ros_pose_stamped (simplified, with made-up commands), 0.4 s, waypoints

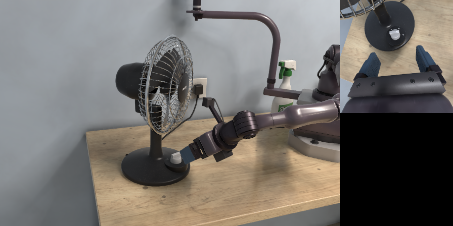R 442 -300 107, -27 -70 -66, -93 37 0, 85. Camera 1136 -37 496, -83 -42 -36, -46 89 2
pose: {position: {x: 0.4423, y: -0.2999, z: 0.1072}, orientation: {x: 0.511, y: -0.755, z: 0.232, w: 0.339}}
gripper: {position: 0.0852}

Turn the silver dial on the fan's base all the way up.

pose: {position: {x: 0.4449, y: -0.2882, z: 0.1139}, orientation: {x: 0.528, y: -0.746, z: 0.234, w: 0.333}}
